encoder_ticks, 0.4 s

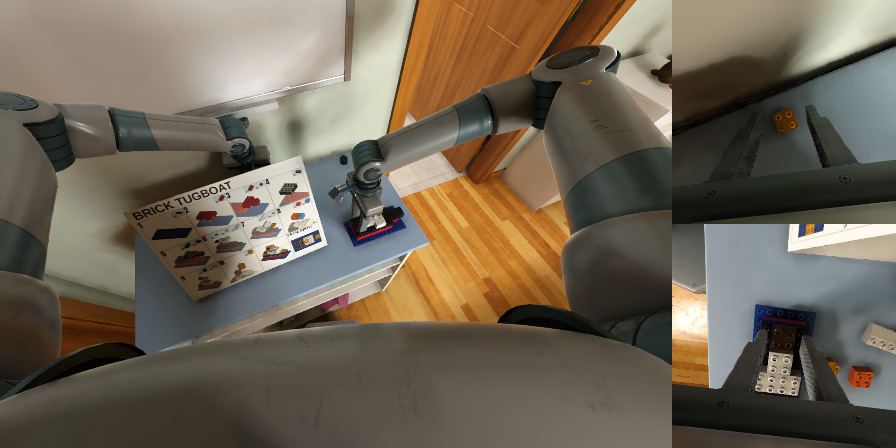R joints 86 27 -118 115 73 -64 -14, 486 -109 72, 0 0 -100, 96 28 0, 43. L joints 84 32 -118 87 65 -52 73, 712 219 50, 31 2 -95, 6 -100 0, 56. Torso joints 771. Base. Head -5 61. Camera 123 -5 718, 48 -4 -87, -9 -100 0
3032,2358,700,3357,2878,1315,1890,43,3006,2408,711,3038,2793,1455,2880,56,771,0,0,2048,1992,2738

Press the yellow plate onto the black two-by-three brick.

3028,2358,699,3353,2876,1317,1888,12,3005,2408,711,3038,2793,1455,2880,56,771,0,0,2048,1993,2737
